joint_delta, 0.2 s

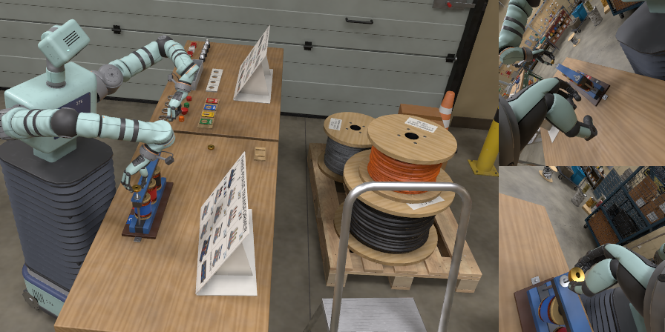R joints 120 33 -109 65 -119 146 -69, 534 -148 1025, 0 0 -100, -57 -83 1, 23, tips 12 21 104, 20 57 105, 6 57 104. L joints 58 100 -37 121 151 -76 -23, 389 263 1040, 0 0 -100, -18 98 0, 21, tips 14 -16 91, 14 -63 91, 6 -37 62. Torso joints 216. Base. Camera 1469 -1170 2085, -37 73 -58, 87 49 6

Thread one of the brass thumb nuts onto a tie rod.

R488498507502499490515485t500509498i500494499m500495498 L500500500500500500500501t500500500i499499500m500500500 B500500500
